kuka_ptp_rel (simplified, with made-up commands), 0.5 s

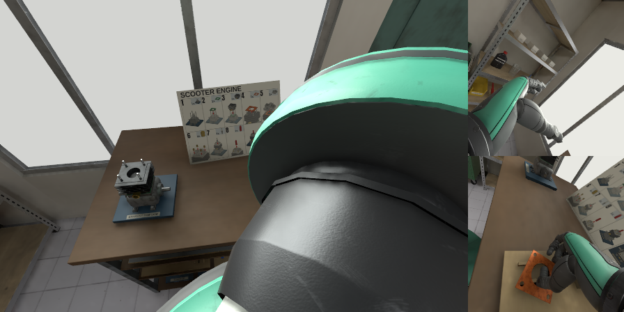R joints -35 2 60 99 71 -80 -75, 106 -473 11, -1 16 -99, 98 21 3, 15, tips 17 26 106, 17 68 108, 6 43 74, -10 40 66, -22 39 60. L joints -1 24 51 130 78 -65 54, 402 387 520, 63 -77 -9, -78 -61 -14, 96, tips 15 12 123, 21 -106 124, 4 -106 125, -13 -107 122, -28 -104 102. Torso joints 446. Base. Head -54 48. Camera 47 -64 644, 39 -55 -74, -81 -58 0

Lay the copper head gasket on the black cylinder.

R: PTP_REL {A1 0.17, A2 -0.02, A3 -0.21, A4 -0.29, A5 -0.16, A6 0.23, A7 -0.15}
R: GRIP(5.9)
R: SET_thumb({thumb_x 0.1, thumb_y 1.9, thumb_z 0.0})
R: SET_index({index_x 0.9, index_y -7.0, index_z 0.2})
